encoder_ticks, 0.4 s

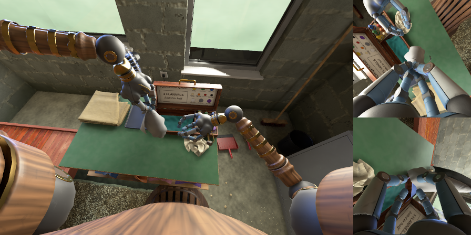R joints 81 38 -108 123 82 -71 -9, 451 -6 1015, -9 82 -56, 66 47 59, 42, tips 0 -31 179, 31 0 179, 0 31 179, -30 0 179. L joints 61 107 -96 136 102 -60 78, 480 157 1194, 0 -25 -97, -99 -13 4, 0, tips 0 11 181, 9 1 182, -2 -7 182, -14 -2 179. Torso joints 477. Camera 103 3 1707, 53 4 -85, 7 -100 0
2972,2481,816,3452,2976,1243,1941,42,0,-31,179,31,0,179,0,31,179,-30,0,179,2745,3262,952,3598,3214,1369,2940,0,0,11,181,9,1,182,-2,-7,182,-14,-2,179,477

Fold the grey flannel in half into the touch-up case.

2980,2471,809,3452,2984,1253,1935,42,0,-31,179,31,0,179,0,30,179,-30,0,179,2746,3275,947,3599,3219,1382,3118,0,0,-18,161,-32,0,151,0,36,152,21,0,153,477
